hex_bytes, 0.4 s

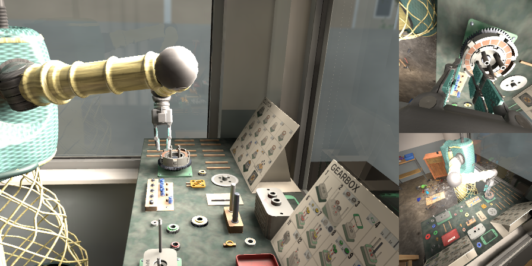R -132 524 1318, 5 95 -29, 100 -3 9, 27. Base. Camera 640, 1 33 94, 100 -3 0

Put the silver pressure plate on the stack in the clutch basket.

703A367B089C89C9CDB87800800800
